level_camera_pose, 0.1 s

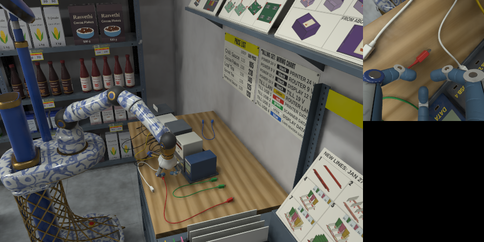R -86 890 1151, -7 94 34, 74 -18 65, 27, tips 0 -22 133, 18 11 132, -19 11 133. Base. Camera 1790, -1 46 89, 100 2 0
R478722538493594534574482565027t500500500i500500500m500500500 B500500500

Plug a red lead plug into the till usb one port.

Rm499500500
